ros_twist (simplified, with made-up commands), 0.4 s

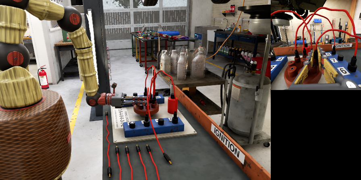R 567 196 125, 100 -6 -4, -6 -100 2, 13. Base. Camera 479 -814 548, 3 94 -34, 100 -5 -4

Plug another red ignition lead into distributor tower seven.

twist: {linear: {x: -0.008, y: -0.006, z: -0.029}, angular: {x: -0.01, y: 0.04, z: 0.00}}
gripper: {position: 0.000}
cmd_vel: {linear: {x: 0.000, y: 0.000}, angular: {z: 0.000}}
